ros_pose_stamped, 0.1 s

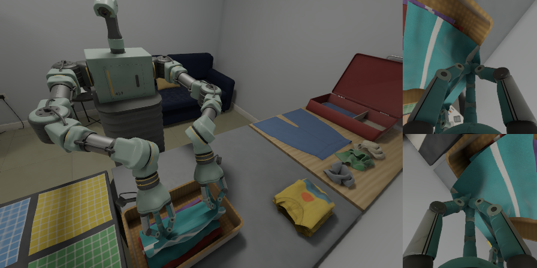R 745 -75 967, 52 0 -85, -43 87 -26, 0, tips 0 -11 146, 3 3 147, -6 4 146. L 745 105 973, 52 0 -86, 43 87 25, 0, tips 0 9 145, 5 -3 146, -9 -3 146. Base. Camera 959 -123 1492, -65 45 -61, 52 85 8
right_pose: {position: {x: 0.7453, y: -0.0746, z: 0.9672}, orientation: {x: -0.249, y: 0.929, z: -0.071, w: 0.263}}
right_gripper: {position: 0.0000}
right_thumb: {thumb_x: 0.0000, thumb_y: -0.0107, thumb_z: 0.1463}
right_index: {index_x: 0.0033, index_y: 0.0032, index_z: 0.1470}
right_middle: {middle_x: -0.0062, middle_y: 0.0040, middle_z: 0.1460}
left_pose: {position: {x: 0.7451, y: 0.1055, z: 0.9730}, orientation: {x: 0.248, y: 0.931, z: 0.068, w: 0.260}}
left_gripper: {position: 0.0000}
left_thumb: {thumb_x: 0.0000, thumb_y: 0.0091, thumb_z: 0.1454}
left_index: {index_x: 0.0048, index_y: -0.0026, index_z: 0.1457}
left_middle: {middle_x: -0.0090, middle_y: -0.0032, middle_z: 0.1465}
base: {forward: 0.0000, left: 0.0000, turn_left: 0.000}

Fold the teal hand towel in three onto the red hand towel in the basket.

right_pose: {position: {x: 0.7578, y: -0.0746, z: 0.9527}, orientation: {x: -0.248, y: 0.925, z: -0.075, w: 0.277}}
right_gripper: {position: 0.0412}
right_thumb: {thumb_x: 0.0000, thumb_y: 0.0186, thumb_z: 0.1259}
right_index: {index_x: -0.0307, index_y: -0.0177, index_z: 0.1102}
right_middle: {middle_x: 0.0278, middle_y: -0.0159, middle_z: 0.1131}
left_pose: {position: {x: 0.7586, y: 0.1054, z: 0.9585}, orientation: {x: 0.247, y: 0.925, z: 0.072, w: 0.280}}
left_gripper: {position: 0.0379}
left_thumb: {thumb_x: 0.0000, thumb_y: -0.0180, thumb_z: 0.1263}
left_index: {index_x: -0.0276, index_y: 0.0163, index_z: 0.1131}
left_middle: {middle_x: 0.0267, middle_y: 0.0158, middle_z: 0.1139}
base: {forward: 0.0000, left: -0.0001, turn_left: 0.000}
